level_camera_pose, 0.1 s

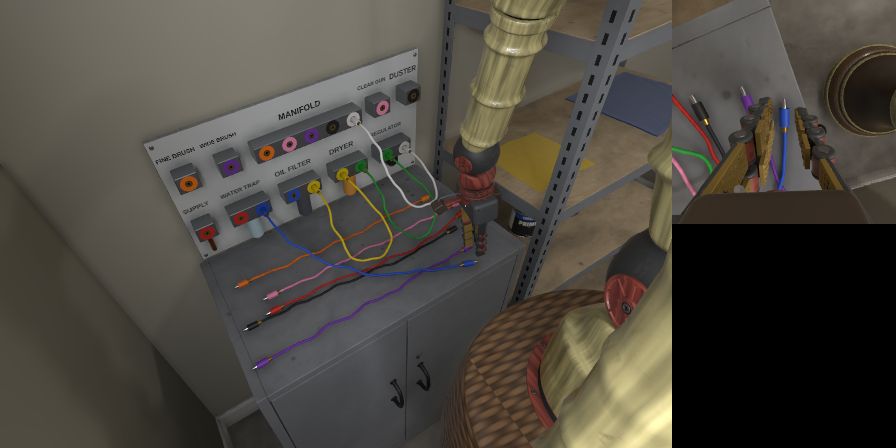R 252 703 639, 15 99 8, 20 4 -98, 23. Base. Camera 781, -8 68 73, 99 11 0
R563676410515599508520504402023 B500500500

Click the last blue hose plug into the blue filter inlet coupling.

R564678410515599507519504402023
